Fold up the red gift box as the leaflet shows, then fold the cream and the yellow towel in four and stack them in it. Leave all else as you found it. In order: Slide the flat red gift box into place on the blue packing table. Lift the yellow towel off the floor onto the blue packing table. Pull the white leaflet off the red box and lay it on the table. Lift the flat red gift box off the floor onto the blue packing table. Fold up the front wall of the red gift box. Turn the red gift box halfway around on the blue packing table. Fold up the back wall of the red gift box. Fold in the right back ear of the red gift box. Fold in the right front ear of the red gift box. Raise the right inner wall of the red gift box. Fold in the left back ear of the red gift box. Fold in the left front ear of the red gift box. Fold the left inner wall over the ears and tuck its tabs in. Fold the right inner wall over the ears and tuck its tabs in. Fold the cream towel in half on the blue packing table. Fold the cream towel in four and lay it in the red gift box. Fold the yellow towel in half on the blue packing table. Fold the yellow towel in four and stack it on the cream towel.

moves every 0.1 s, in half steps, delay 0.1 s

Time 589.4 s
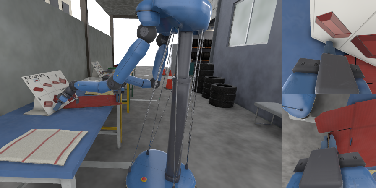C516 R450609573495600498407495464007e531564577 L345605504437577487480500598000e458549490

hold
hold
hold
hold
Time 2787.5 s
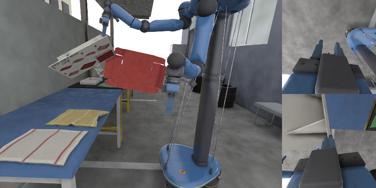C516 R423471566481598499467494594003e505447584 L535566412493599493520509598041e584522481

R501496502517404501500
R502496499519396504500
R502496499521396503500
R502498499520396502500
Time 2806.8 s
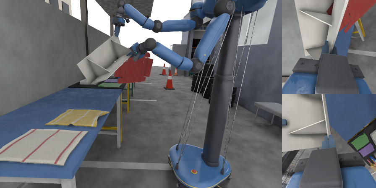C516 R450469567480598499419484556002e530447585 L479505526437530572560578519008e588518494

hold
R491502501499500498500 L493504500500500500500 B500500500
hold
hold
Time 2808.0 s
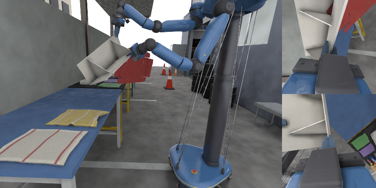C516 R448471567481598499419485556002e530446585 L477506525438530572560578519008e588518494

hold
hold
hold
hold
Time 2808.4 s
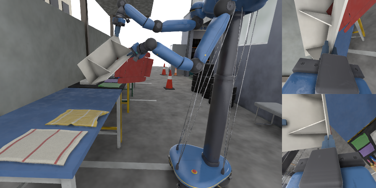C516 R449470567481598499419485556002e530446585 L478506525438530572560578519008e588518494

hold
hold
hold
hold
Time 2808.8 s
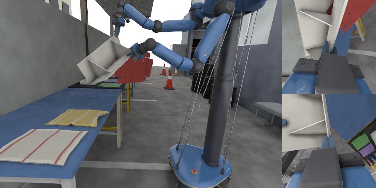C516 R449471567481598499419485556002e530446585 L477506525438530572560578519008e588518494

hold
hold
hold
hold
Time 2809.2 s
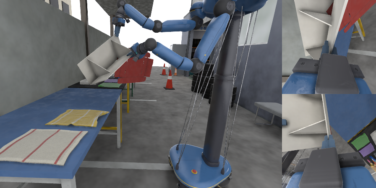C516 R449471567481598499419485556002e530446585 L477506525438530572560578519008e588518494

hold
hold
hold
hold
hold
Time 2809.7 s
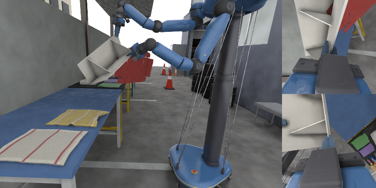C516 R449471567481598499419485556002e530446585 L477506525438530572560578519008e588518494

hold
hold
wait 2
L502498499500500500500
R501498502 L499498498
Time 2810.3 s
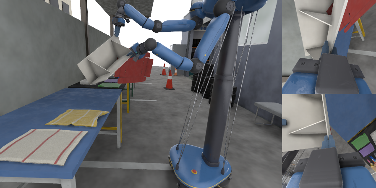C516 R449471567481598499419485556002e530447585 L477506525438530572560578519008e588518494

R499500503497500499500 L498496497497502499500
R500500504494502499500 L498494497496502498500
R502502506493502500500 L497494495494502499500
R500502504493502500500 L496492493493502500500
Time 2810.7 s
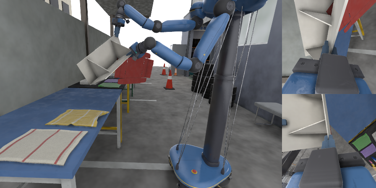C516 R448471567482598497419487558002e530447586 L477506525439533572561578516008e586517494

R500504507492504498500 L495492492492504498500
R500504507490504499500 L492490491492504498500
R498508508488504500500 L491490489490504499500
R498508508487506499500 L491488489487504499500
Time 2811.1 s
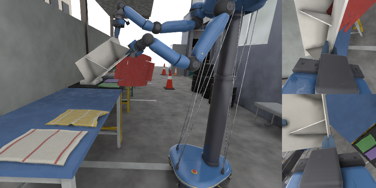C516 R448473569482598490421492561002e530449589 L475504523442538572562578508008e582515493

R498510511486506497500 L488486489487506499500
R499512510486506497500 L486486490487506499500
R499514510485506498500 L486486490485506498500
R499512510485508498500 L485482488485508498500
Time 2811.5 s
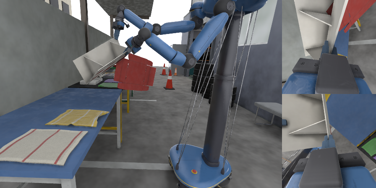C516 R447477571482596479425501566002e530453594 L472501520447548569563577495008e573510491

R498514508482508497500 L483480487483508499500
R498516508482508497500 L483480487482508497500
R498516508482508497500 L484480489482508497500
R498518508480508498500 L482478490480508498500
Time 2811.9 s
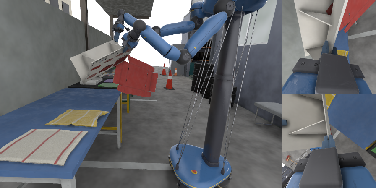C516 R446481573482592466430512570002e530457599 L467497517453559565564574479008e564503490

R500518507480508498500 L479476490480508498500
R499518506480508498500 L479476490480508498500
R499520503479508497500 L480476491480508498500
R499520503479508497500 L479474492478510499500
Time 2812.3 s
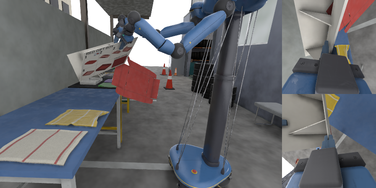C516 R445486574481586453436525572002e531463604 L463492515458570558563568463008e554494490

R499520503479510497500 L477474493478510499500
R501520502479510497500 L478474495480510498500
R500520500481508496500 L479474497480510498500
R501518497482508497500 L477472498480510498500
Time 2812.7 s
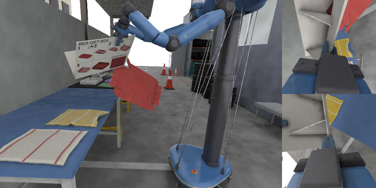C516 R444491574479578441442539572002e534468608 L457487514465580549561559448008e546483492

R501518497480508498500 L477474498478510499500
R501520494480508498500 L478474499480508498500
R501518494482508497500 L479476501481508500500
R501516494482508497500 L481476503481508500500
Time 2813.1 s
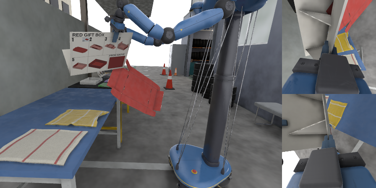C516 R444495573475568431448551569002e536474611 L452482514469587538558549435008e539471495

R500516493482506497500 L481476503483508499500
R500514493483506496500 L482478505483508499500
R502512492485506498500 L482478505486508500500
R502512492485506498500 L483480503486508500500
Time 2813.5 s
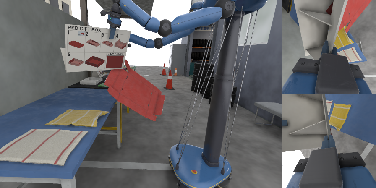C516 R443499572471559424454561564002e539479612 L447478514473592528554538425008e535460498

R502510492487506499500 L484480505486508500500
R502510492487504499500 L487484506488506500500
R500508493490504499500 L487484506488506500500
R502508492490504499500 L489486505490506499500
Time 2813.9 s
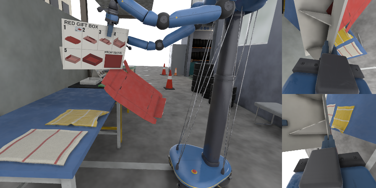C516 R443501571468551420458568560002e541482612 L444475515475595519551530419008e532450502

R502506492492502498500 L492488505491504501500
R501504494493502500500 L493488504493504500500
R501502494496502500500 L493490504494504502500
R501502494496500500500 L498492504
